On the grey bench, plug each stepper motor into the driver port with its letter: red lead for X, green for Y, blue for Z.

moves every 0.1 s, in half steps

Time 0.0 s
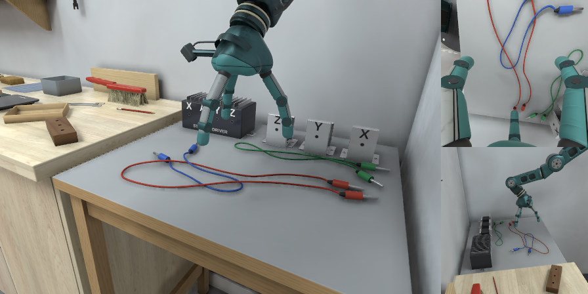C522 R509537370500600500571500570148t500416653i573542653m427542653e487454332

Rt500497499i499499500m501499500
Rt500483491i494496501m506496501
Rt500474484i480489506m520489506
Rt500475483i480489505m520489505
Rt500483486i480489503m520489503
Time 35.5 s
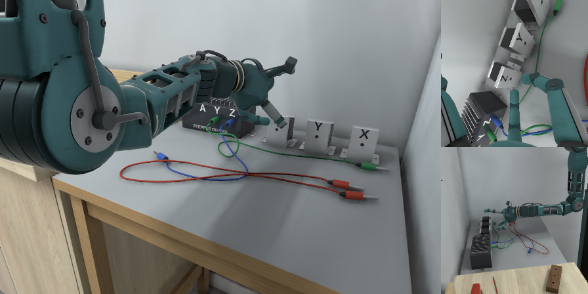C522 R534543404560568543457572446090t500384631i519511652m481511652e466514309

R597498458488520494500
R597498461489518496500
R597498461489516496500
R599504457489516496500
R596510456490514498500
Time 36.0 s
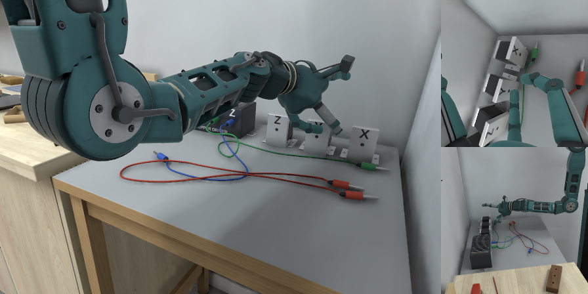C522 R560543393568569526451569447090t500384631i519511652m481511652e470514316

R593524459489512499500
R586536464487508503500
R569538483488504504500
R550532501491502505500
R525520506495500504500
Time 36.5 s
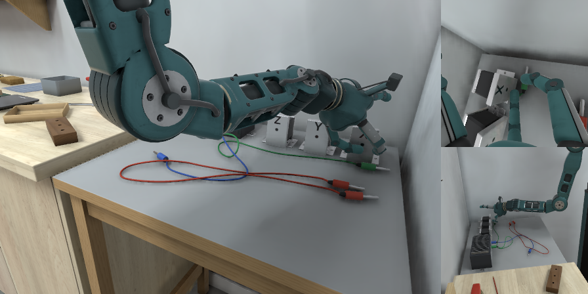C522 R579552387567573516446562443090t500384631i519511652m481511652e480512325

hold
R498500501
hold
hold
R503512503
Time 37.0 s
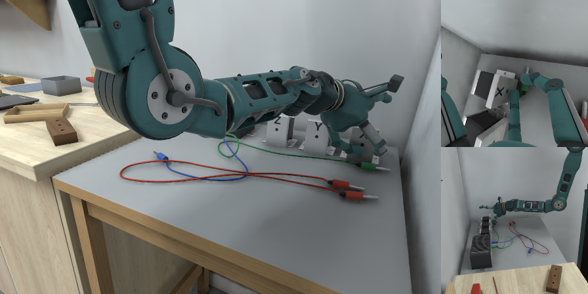C522 R579552388566573516446562443090t500384631i519511652m481511652e481512326

R502524506
R502526506
R503520503
R501514502499500498500
R500508500496502498500m499501502
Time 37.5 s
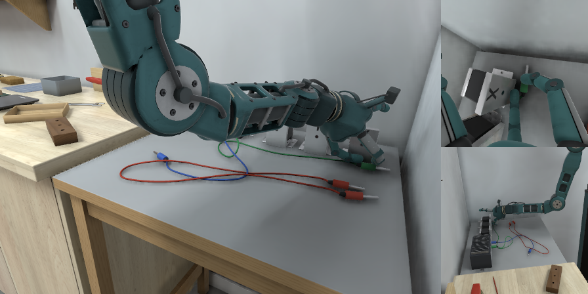C522 R580558388567573516446561442089t500384631i519511652m482510652e483512327

R496506498496506498500m498501502
R492502493496512498500m498501502
R490502488497522500500m499500500
R489500486500530500500m500500499
R487500484503534497500
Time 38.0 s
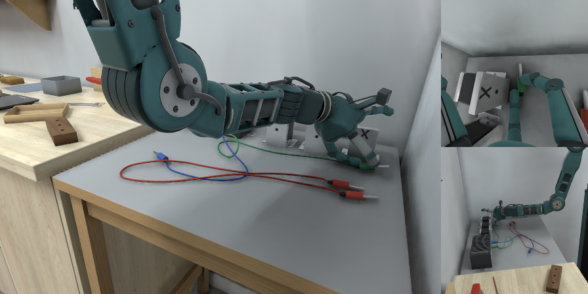C522 R577558385569573502437561452090t500384631i519511652m481511653e482511329

R487500484506536498500
R489500486511534501500
R488502489517532502500
R489504493522528502500
R490504498528524500500
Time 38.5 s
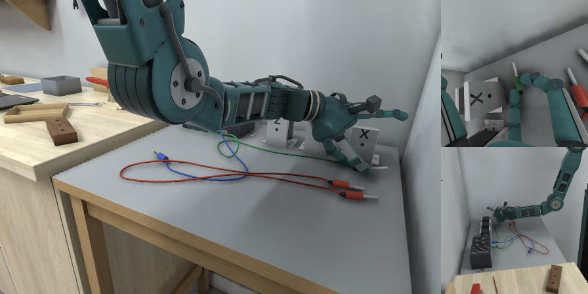C522 R574559382567574493427565482090t500384631i519511652m481511652e483511333

R494504499528516500500
R496506498524508501500
R499510498518502501500
R499512498510500500500
hold
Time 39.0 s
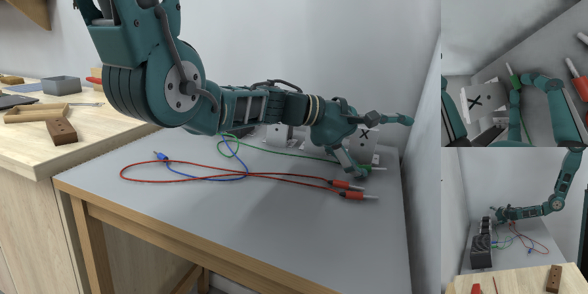C522 R574560382567574503426567497089t500384631i519511652m482511652e482511331

Ri500500501
Rm499501501
Ri501501502m498501502
Ri502501502
Rm497502502
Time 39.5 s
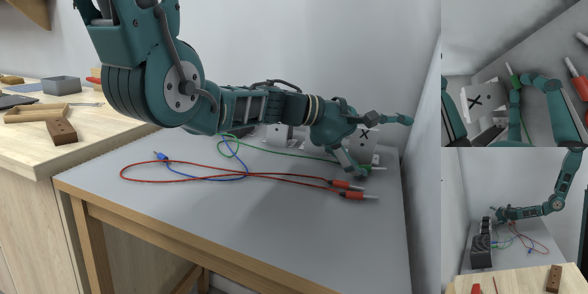C522 R573560382567574503426567497088t500384631i518510653m482510653e482511331

Ri504502502m496502502
R500504500
R498500501
R498498504
R495500507500504500500i500500499m500500499
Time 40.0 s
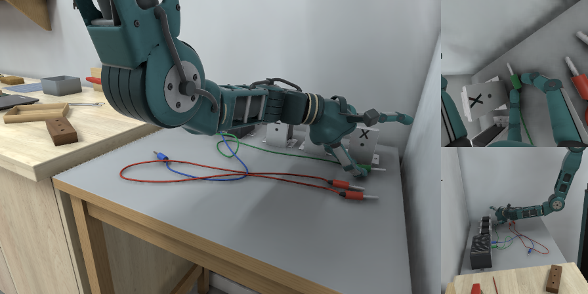C522 R573560383567574502426567497091t500384631i520511654m480511654e482511331

R493504508i499499497m501499497
R495508507m501499499
R500506503i499500497
hold
Ri501501501m496502502
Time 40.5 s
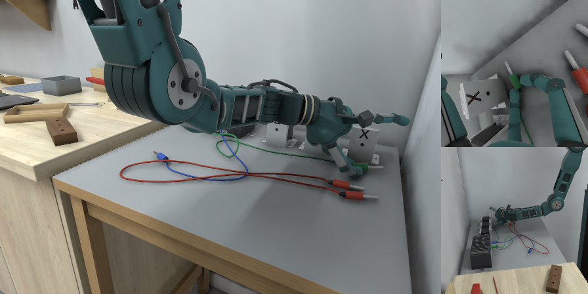C522 R572561384567574502426567499087t500384631i518510650m484510651e482511333

R500500500i501501502m494504503
Rm492505504
Ri501500502m490506504
Rm489506504
Rm489507503
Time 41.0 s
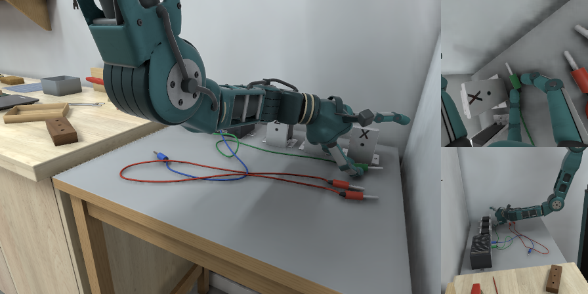C522 R572560384567574501426567499090t500384631i519511653m481511653e482511333

hold
Rm489506502
R501506502m490506502
R501508502m491505502
R501512502m493504502
Rm494503503
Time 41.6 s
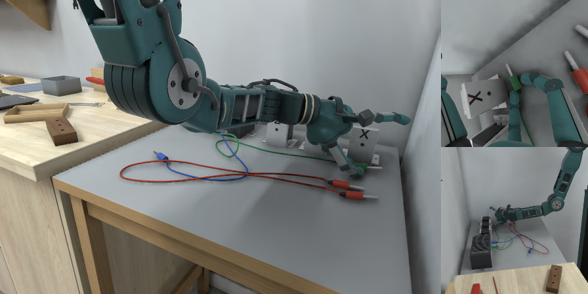C522 R572560384568574501426568499090t500384631i518511652m480512652e482511333

Ri500500499m496503504
Rm497502504
Ri502501500m498501503
R503508497497502503500m496503504
R500504497497510503500i501501501m493504503
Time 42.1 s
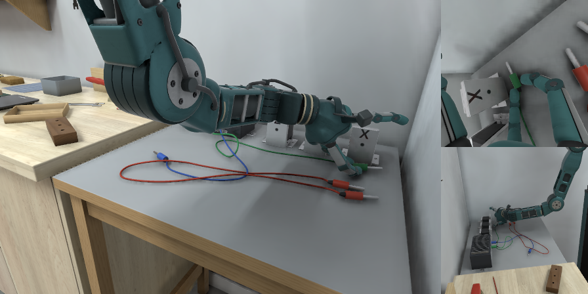C522 R572560385567574502426567499088t500384631i518511652m483510653e482511333

R496500495498518501500i502501502m491505503
R493500495498526501500i500500501m491505501
R491502495498530501500m491505500
R489504496498530501500m493504499
R492504496498526501500m497502499
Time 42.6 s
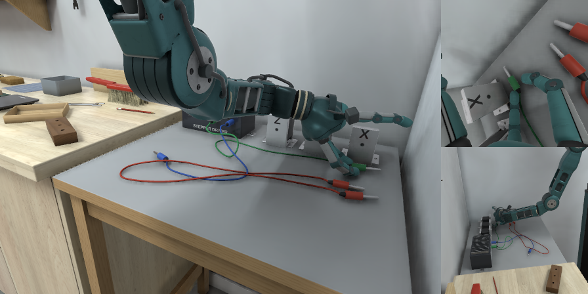C522 R571560383566574487427567515093t500384631i519511653m478513652e486508341

R495506497m501500499
R499510498498506501500m505497500
Rm508495501
Rm508495501
Ri502501500m508495501
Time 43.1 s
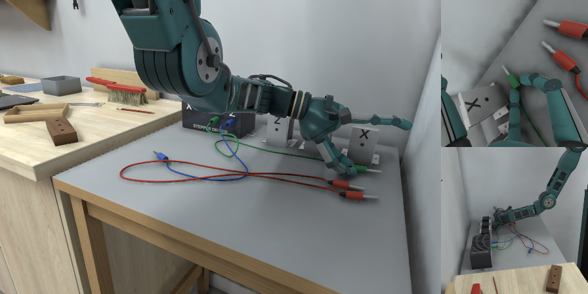C522 R570560382564574482429567520086t500384631i517510652m484509652e487506345

Ri504502501m504498501
Ri505503502m498501501
Ri507504503m492504500
R500504500i509505504m492505499
Ri510506505m492505499
